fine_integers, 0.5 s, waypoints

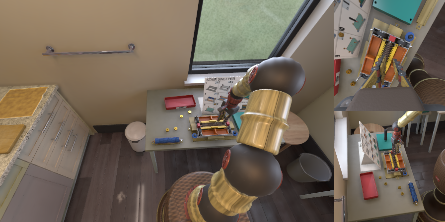R 462 -347 135, 0 -1 -100, -98 -22 0, 22. Base. Camera 49 167 951, 58 -16 -80, -27 -96 0
46195,-34720,13528,24501,-19565,103,2174,0,0,0

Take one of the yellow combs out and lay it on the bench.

46382,-29307,10342,20334,-23963,54,2176,32,-4,0
